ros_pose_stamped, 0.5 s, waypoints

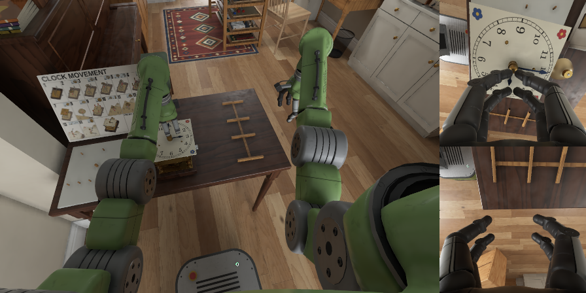R 571 -395 213, 0 0 -100, 100 0 0, 70, tips 19 -43 147, 18 43 147, -18 43 147, -18 -43 147. L 606 64 174, 0 0 -100, 99 17 0, 2, tips 18 10 145, 18 -8 145, -18 -9 145, -18 9 145. Base. Camera 105 -17 747, 55 -12 -82, -21 -98 0
right_pose: {position: {x: 0.5706, y: -0.3951, z: 0.2135}, orientation: {x: 0.706, y: 0.708, z: 0.000, w: 0.000}}
right_gripper: {position: 0.0696}
right_thumb: {thumb_x: 0.0186, thumb_y: -0.0427, thumb_z: 0.1469}
right_index: {index_x: 0.0184, index_y: 0.0428, index_z: 0.1473}
right_middle: {middle_x: -0.0184, middle_y: 0.0430, middle_z: 0.1469}
right_ring: {ring_x: -0.0184, ring_y: -0.0429, ring_z: 0.1470}
left_pose: {position: {x: 0.6056, y: 0.0639, z: 0.1745}, orientation: {x: -0.644, y: -0.765, z: 0.000, w: 0.001}}
left_gripper: {position: 0.0025}
left_thumb: {thumb_x: 0.0180, thumb_y: 0.0103, thumb_z: 0.1452}
left_index: {index_x: 0.0184, index_y: -0.0082, index_z: 0.1452}
left_middle: {middle_x: -0.0184, middle_y: -0.0085, middle_z: 0.1451}
left_ring: {ring_x: -0.0184, ring_y: 0.0086, ring_z: 0.1451}
base: {forward: 0.0000, left: 0.0000, turn_left: 0.000}

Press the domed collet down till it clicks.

right_pose: {position: {x: 0.5706, y: -0.3951, z: 0.2133}, orientation: {x: 0.706, y: 0.708, z: 0.000, w: 0.000}}
right_gripper: {position: 0.0691}
right_thumb: {thumb_x: 0.0186, thumb_y: -0.0425, thumb_z: 0.1469}
right_index: {index_x: 0.0184, index_y: 0.0434, index_z: 0.1475}
right_middle: {middle_x: -0.0184, middle_y: 0.0429, middle_z: 0.1471}
left_pose: {position: {x: 0.6058, y: 0.0634, z: 0.1633}, orientation: {x: -0.644, y: -0.765, z: 0.000, w: 0.001}}
left_gripper: {position: 0.0235}
left_thumb: {thumb_x: 0.0180, thumb_y: 0.0194, thumb_z: 0.1462}
left_index: {index_x: 0.0184, index_y: -0.0194, index_z: 0.1464}
left_middle: {middle_x: -0.0184, middle_y: -0.0195, middle_z: 0.1462}
left_ring: {ring_x: -0.0184, ring_y: 0.0195, ring_z: 0.1463}
